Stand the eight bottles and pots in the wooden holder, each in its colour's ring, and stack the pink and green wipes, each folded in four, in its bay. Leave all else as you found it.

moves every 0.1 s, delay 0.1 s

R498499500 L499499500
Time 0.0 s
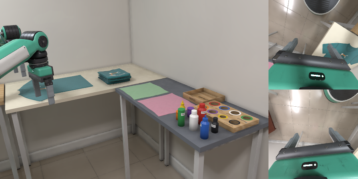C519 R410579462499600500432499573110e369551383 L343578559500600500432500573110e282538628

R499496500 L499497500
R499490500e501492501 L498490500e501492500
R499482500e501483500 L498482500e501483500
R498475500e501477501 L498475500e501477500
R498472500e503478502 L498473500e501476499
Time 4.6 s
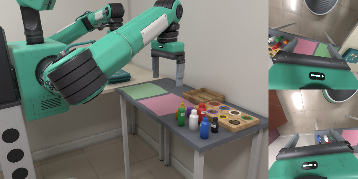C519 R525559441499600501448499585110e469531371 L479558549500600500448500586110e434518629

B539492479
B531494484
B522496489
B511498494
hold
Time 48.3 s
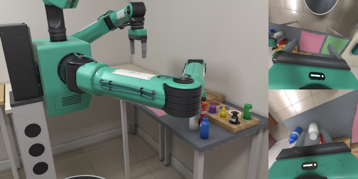C519 R559619495500600500470500595058e528560406 L501557548500600500455500589110e462519632

R499510501
hold
hold
R499499500500500500468
hold
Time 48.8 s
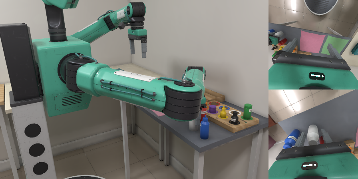C519 R559625495500600500470500595058e529562407 L501557548500600500455500589110e462518632

hold
hold
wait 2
R498487500500501500500
R498475500500502500500
R499461501500504500500
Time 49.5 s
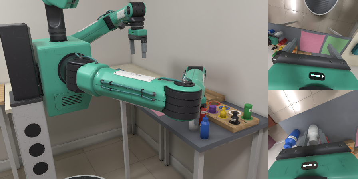C519 R559623495500600501471499596038e528561406 L501558548500600500455500589110e462519632

R500452502500506500500e503484503
R505449504500508500500e505482507 Le500501500
R513452507499509500500
R526467513499508500500
R538482518500508500500
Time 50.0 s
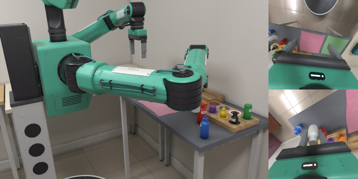C519 R562600496500600500482500598038e530554409 L501557548500600500455500589110e462518632

R544493521500508500500
R546497522500508499500
R546499523500507499500e517497539
R546499522500507499500e516496542
R546501522500507498500e514496543
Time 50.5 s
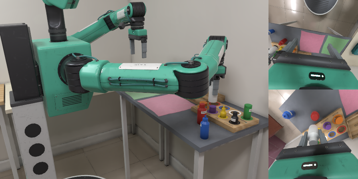C519 R585596507498600500496500600038e539552427 L501557548500600500455500589110e462518632

R546505522500507498500e514500548
R544510521500507499500
R541519519499508499500
R534530516499510498500
R525537512500510498500
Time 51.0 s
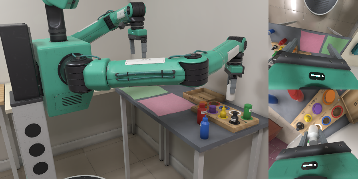C519 R610600519498600500510500599038e546552451 L501557548500600500455500589110e462518632

R514535506500507498500
R505527502500504499500
R499514500500502499500
R498505500
hold
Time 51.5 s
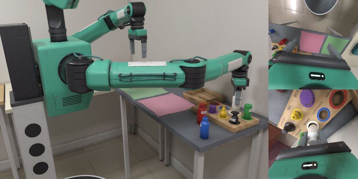C519 R617616522500600500522500598038e546559460 L501557548500600500455500589110e462518632

hold
hold
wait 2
R497500500
R496503499
R497504499
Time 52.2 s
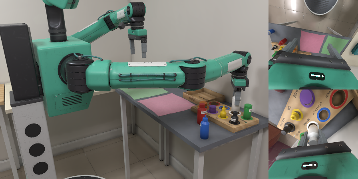C519 R617617522500600500522500598038e546559459 L501557548500600500455500589110e462518632

R499504500
R499505500
R498506500
R498509500
R498511500
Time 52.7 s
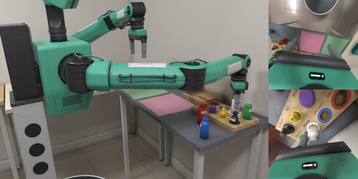C519 R617620522500600500522500598038e546561459 L501557548500600500455500589110e462518632

R499507500
R499501500
hold
hold
R498499500500500500511
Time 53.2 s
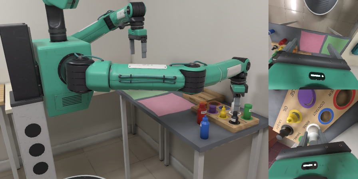C519 R617623522500600500522500598038e546562459 L501557548500600500455500589110e462518632

hold
hold
hold
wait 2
R499487501
R499474501
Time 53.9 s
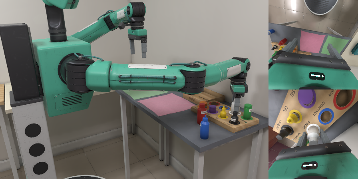C519 R616623522500600500522500598049e546562459 L501557548500600500455500589110e462518632

R498463501
R497461500500499500500
R492467498500494500500
R485478496500489500500
R471486492500487501500
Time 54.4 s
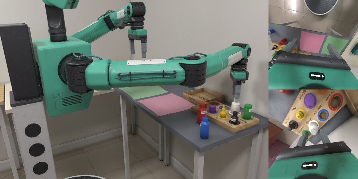C519 R615606521500600500516500599049e546555458 L501557548500600500455500589110e462518632

R459490490500486501513
R452494487500488500500
R449497487500489500500
R449499487500490501500
R449500487499490501500
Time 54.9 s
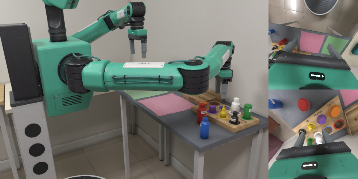C519 R592603515501600500493500600062e543554437 L501557548500600500455500589110e462518632

R453502488500489501500
R459503490500487501500e491500478
R473506493500489501500
R486508497500491501500
hold
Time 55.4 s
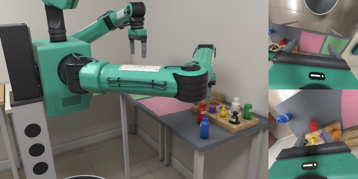C519 R573605509500600500473500596062e538555423 L501557548500600500455500589110e462519632

hold
hold
R498499500
R498501500
R499510501
R500520501
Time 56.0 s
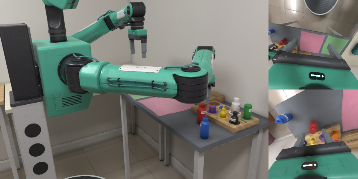C519 R572606509499600500471500596062e538555422 L501557548500600500455500589110e462519632

R500529501500499499500
R499532500
R498529500
R499521500
R499510500
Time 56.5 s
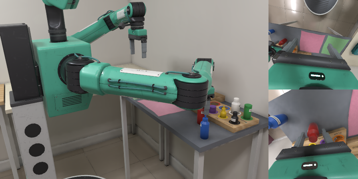C519 R572621509500600500470500595062e538561422 L501557548500600500455500589110e462519632

hold
hold
R499498501500500500468
hold
hold
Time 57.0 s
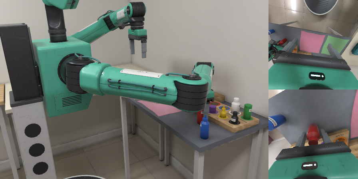C519 R573624509500600500470500595043e537562423 L501557548500600500455500589110e462519632

hold
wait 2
R499488501
R501476503
R506466512
R512464522
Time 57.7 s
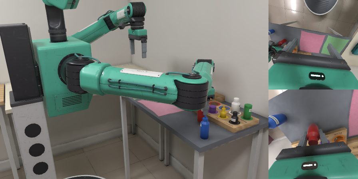C519 R573619510500600500470500595041e538561423 L501557548500600500455500589110e462519632

R519470532e514487536
R525479538e514490544
R527488541e513493550
R527494542
R528499543
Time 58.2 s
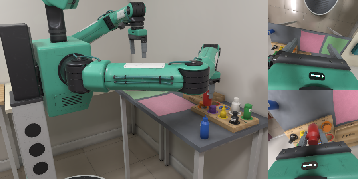C519 R584607527499600500470500595041e544555442 L501558548500600500455500589110e462519632

R528502543
R527507541
R524512537
R516518525
R508520513
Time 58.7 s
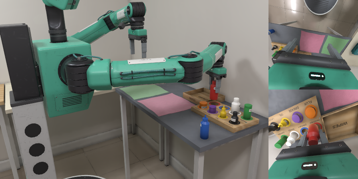C519 R599609549499600500470500595041e546556471 L501557548500600500455500589110e462519631

R503513503
hold
hold
hold
hold
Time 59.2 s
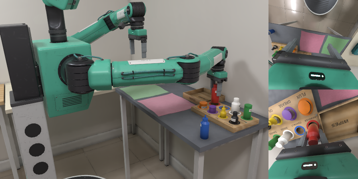C519 R602615552500600500470500595041e546558476 L501557548500600500455500589110e462519631

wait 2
R497501499
R497504498
R497505498
R498505500
R498505500
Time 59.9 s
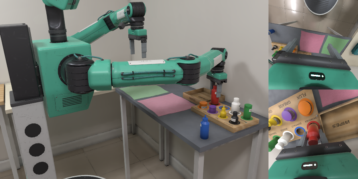C519 R601617551500600500470500595041e546559475 L501557548500600500455500589110e462519631

R499507500
R499509500
R499510500
R498507500
hold
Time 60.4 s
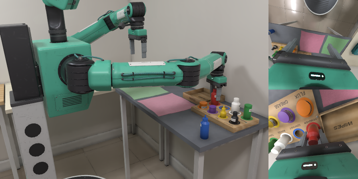C519 R601622551500600500470500595041e546562476 L501557548500600500455500589110e462519631

hold
R499500500500501500511
hold
hold
hold
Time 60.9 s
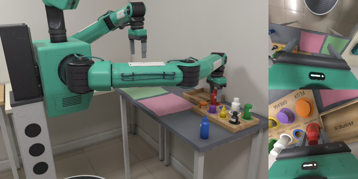C519 R601623551500600500471500596052e546562476 L501558548500600500455500589110e462519631

hold
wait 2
R499487500
R498473500
R498459500
R496454497
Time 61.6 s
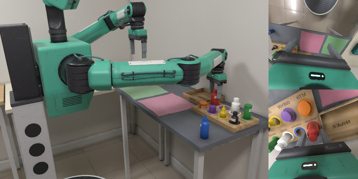C519 R601616551500600500471500596052e546560475 L501558548500600500455500589110e462519631

R490463481500502500500
R482478464500504500504
R479489453500504500500
R477495451
R477498451500502500500
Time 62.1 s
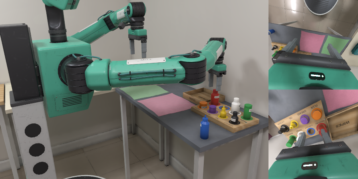C519 R594602536501600500475500597056e546553458 L501557548500600500455500589110e462519632

R477499452500503501500
R477500453499503501500
R476500453499503501500
R476500451500503501500
R476500451500503501500
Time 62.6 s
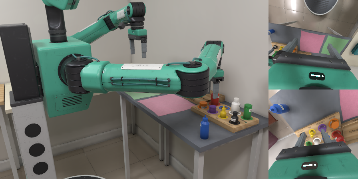C519 R582602511501600500479500598056e541554430 L501557548500600500455500589110e462519632

R476500452e478500456
R476500452499502500500e475500456
R477501452500503500500e473501459
R478503455500503501500e472501462
R484506466500503501500e478502472
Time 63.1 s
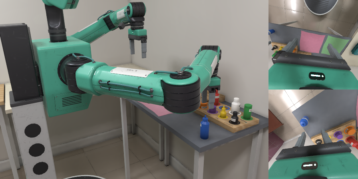C519 R571602485501600500484500599056e527554405 L501558548500600500455500589110e462519632

R489509479
R494507490499501500500
R497502497499501500500
hold
hold
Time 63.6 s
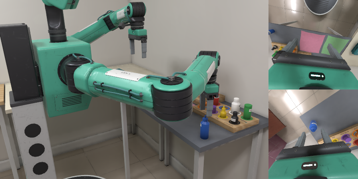C519 R567605477501600500487500599056e520555396 L501558548500600500455500589110e462519632

R499510500
R499522500
R499532499
R499535499
R499531500
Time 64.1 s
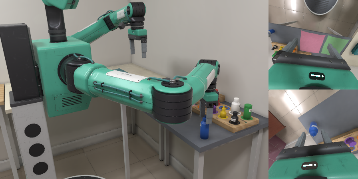C519 R567616476500600500487500599056e520557396 L501557548500600500455500589110e462519632

R499521500
R498510500
hold
R499499501
R499499501500500500468
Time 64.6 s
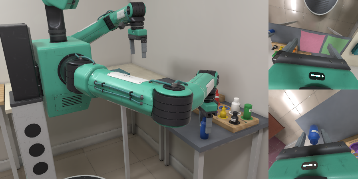C519 R567624476500600500487500599056e520560396 L501557548500600500455500589110e462519632

hold
hold
R499498500
hold
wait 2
R499486501500502500500
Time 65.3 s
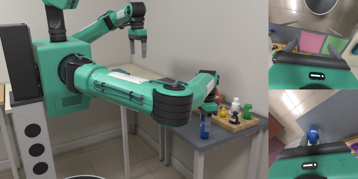C519 R567624476500600500487500599035e520560396 L501557548500600500455500589110e462519632

R500472503500503500500
R504458509500506500500
R510453516500509500500
R518457527500510500500e522487527 Le501502500
R524467536500510500500
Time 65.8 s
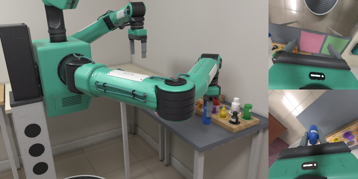C519 R571607481500600500498500600035e523557399 L501557548500600500455500589110e462519632

R528478542500509500500
R530488545500509500500
R531494547500508499500
R531497547500507499500
R531499547501507499500
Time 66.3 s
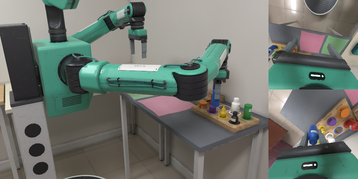C519 R587599504499600500514500599035e537553422 L501557548500600500455500589110e462519632

R531500546501507499500
R531504546500507499500
R530509545500508499500
R528520541500509499500
R523530534500510498500
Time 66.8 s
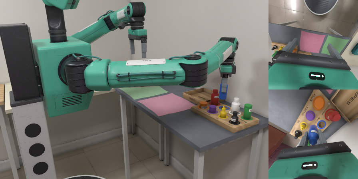C519 R604601529498600500528500596035e546553452 L501557548500600500455500589110e462519632

R514533521500509498500
R506529509500506499500
R501517501
hold
hold
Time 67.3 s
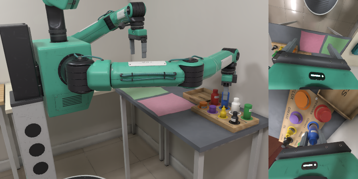C519 R609615537499600500538500592035e546559467 L501557548500600500455500589110e462519631

hold
hold
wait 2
R498502500
R498506500
R498506500
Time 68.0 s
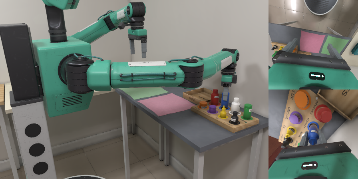C519 R609616537499600500538500592035e546560467 L501557548500600500455500589110e462519632

R498504500
R498505500
R498507500
R499510500
R499511500
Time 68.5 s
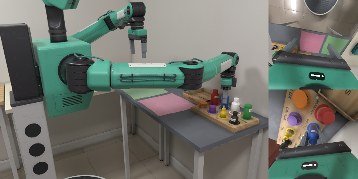C519 R609620537499600500538500592035e546561467 L501557548500600500455500589110e462519632

R498507500
hold
hold
hold
R499500500500500500511
hold
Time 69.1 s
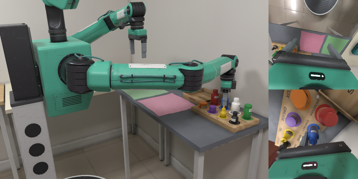C519 R609623536500600500538500592035e546563467 L501557548500600500455500589110e462519632

hold
hold
hold
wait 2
R498482501 L499482500500499500500e497490498
R498466501500501500500 L499468501500495500500
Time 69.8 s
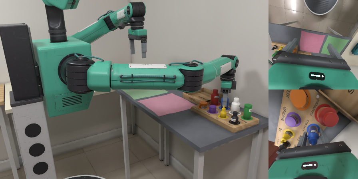C519 R609623536499600500538500592046e546563467 L501557548500600500454500589110e462519632

R496457503500504499500 L500472502500485499500
R493462505500508500500 L501488503500476500460
R490476511500513500500 L504497505500469500460
R487492514500518500488 L505500506500467500460e492489500
R485499516500521500500e499499507 L504499505500466499460
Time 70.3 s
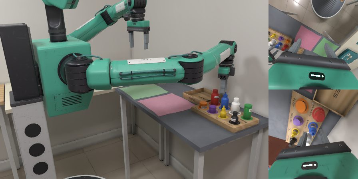C519 R606606540500600500552500586046e546555467 L503548550500600500424500565074e459511630

R484498516500522500500e499498508 L503499504500466499468
R483498516500523500500e500500510 L503499504500466500500
R483500517500523500500e499502509 L504499505500466500500
R484499518500523500500e498500509 L504499505500466499500
R483499518500523500500 L504500505500466499500
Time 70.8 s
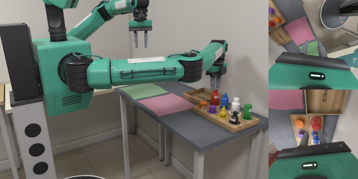C519 R598606548500600500582500557034e546555469 L506548552500600500400500507034e455503629

R483498518500524500500 L504503505500466500500
R483498517500525499500 L504507505500466500500
R483499518500525499500 L504515505500466499500
R483499518501525500500 L503522505500466499500
R482499519501525500500 L503529505500466500500e499500499
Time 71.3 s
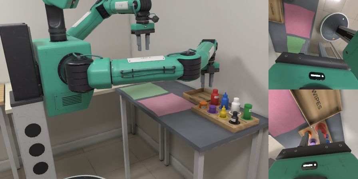C519 R590606558500600500599500515034e546554474 L508553554500600500416500446034e452500629

R482499519500525500500 L504535504500465500500
R482499519500526500500 L504541504500466500500
R482498518500526500500 L504545505500466499500
R481499519500526500500 L503549504500467499500
R482499518500525500500 L503551504500468499500e511509495
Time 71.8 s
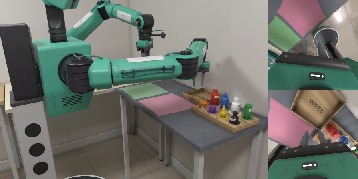C519 R580606568500600500595500468034e545555480 L511575557500600500465500406034e453501628

R483499517500524500500 L503553504500469500500e514511493
R483500517500524500500 L503553503500470500500e516513493
R484504517500524500500 L503553503500472499500
R484510517500524500500 L503553503500473499500
R484524517501523500500 L502552503500475500500
